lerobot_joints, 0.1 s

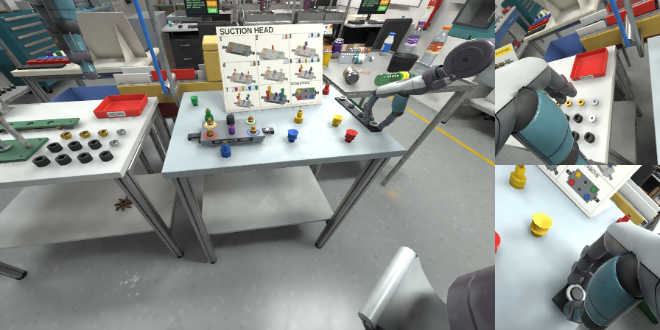R joints 127 124 -88 110 94 -56 -7, 401 -761 29, 0 0 -100, 99 -14 0, 23, tips 21 35 153, 33 78 155, 9 79 154. L joints 139 24 -74 99 69 -98 70, 768 -45 265, 0 0 -100, -100 0 0, 119, tips 22 14 152, 30 -130 154, 6 -130 154. Torso joints 283. Base. Camera 241 -51 375, 55 -44 -71, -62 -78 0
{"right_j1.pos": 126.6, "right_j2.pos": 123.7, "right_j3.pos": -87.7, "right_j4.pos": 110.5, "right_j5.pos": 94.4, "right_j6.pos": -56.0, "right_j7.pos": -6.6, "right_grip.pos": 20, "right_thumb_x.pos": 21.4, "right_thumb_y.pos": 34.8, "right_thumb_z.pos": 153.0, "right_index_x.pos": 33.5, "right_index_y.pos": 78.1, "right_index_z.pos": 154.8, "right_middle_x.pos": 8.8, "right_middle_y.pos": 79.1, "right_middle_z.pos": 154.4, "left_j1.pos": 138.5, "left_j2.pos": 24.3, "left_j3.pos": -74.1, "left_j4.pos": 98.7, "left_j5.pos": 68.7, "left_j6.pos": -98.1, "left_j7.pos": 69.8, "left_grip.pos": 100, "left_thumb_x.pos": 21.5, "left_thumb_y.pos": 13.5, "left_thumb_z.pos": 151.9, "left_index_x.pos": 29.9, "left_index_y.pos": -129.7, "left_index_z.pos": 153.6, "left_middle_x.pos": 5.8, "left_middle_y.pos": -130.2, "left_middle_z.pos": 154.5, "t1.pos": 283.3, "forward.pos": 0.0, "left.pos": 0.0, "turn_left.pos": 0.0}

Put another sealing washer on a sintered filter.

{"right_j1.pos": 126.2, "right_j2.pos": 123.5, "right_j3.pos": -85.5, "right_j4.pos": 110.6, "right_j5.pos": 95.3, "right_j6.pos": -57.7, "right_j7.pos": -6.6, "right_grip.pos": 7, "right_thumb_x.pos": 21.9, "right_thumb_y.pos": 41.0, "right_thumb_z.pos": 151.7, "right_index_x.pos": 32.9, "right_index_y.pos": 75.3, "right_index_z.pos": 154.0, "right_middle_x.pos": 8.8, "right_middle_y.pos": 76.3, "right_middle_z.pos": 153.6, "left_j1.pos": 138.5, "left_j2.pos": 24.3, "left_j3.pos": -74.1, "left_j4.pos": 98.7, "left_j5.pos": 68.7, "left_j6.pos": -98.1, "left_j7.pos": 69.8, "left_grip.pos": 100, "left_thumb_x.pos": 21.5, "left_thumb_y.pos": 13.6, "left_thumb_z.pos": 151.9, "left_index_x.pos": 29.9, "left_index_y.pos": -129.7, "left_index_z.pos": 153.6, "left_middle_x.pos": 5.8, "left_middle_y.pos": -130.2, "left_middle_z.pos": 154.5, "t1.pos": 283.4, "forward.pos": 0.0, "left.pos": 0.0, "turn_left.pos": 0.0}
